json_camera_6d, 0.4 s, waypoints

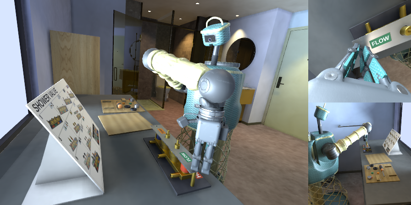R 137 180 448, -9 96 25, 34 -21 92, 14. Base. Camera 364, 9 -96 -25
{"arm": {"position": [0.137, 0.180, 0.448], "rotation": [-0.936, -0.169, 0.308, 0.339, -0.209, 0.917], "gripper": 0.014}, "base": [0.000, 0.000, 0.000]}

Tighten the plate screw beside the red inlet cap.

{"arm": {"position": [0.136, 0.179, 0.460], "rotation": [-0.866, 0.054, -0.497, -0.492, -0.267, 0.829], "gripper": 0.014}, "base": [0.000, 0.000, 0.000]}
